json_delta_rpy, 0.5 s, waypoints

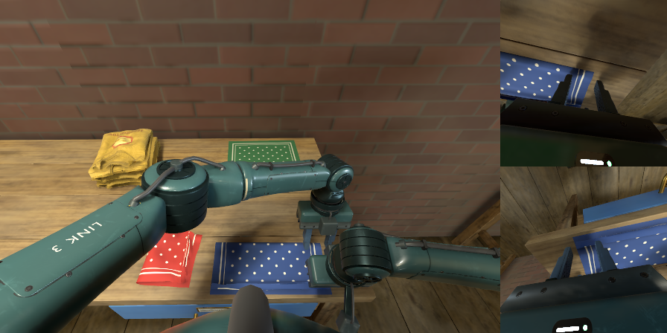R 310 -165 846, 19 -1 -98, -1 100 -1, 43. L 400 -165 846, -19 -1 -98, 1 -100 0, 43. Base. Head 0 42. Camera 113 0 1361, 74 0 -67, 0 -100 0

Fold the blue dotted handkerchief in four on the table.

{"right": {"position": {"x": 0.4, "y": -0.2, "z": -13.0}, "rotation": {"roll": 0.0, "pitch": -0.1, "yaw": 0.0}}, "left": {"position": {"x": 0.1, "y": 0.1, "z": -13.8}, "rotation": {"roll": 0.0, "pitch": -0.1, "yaw": 0.0}}, "head": {"pan": 0.0, "tilt": 0.2}}
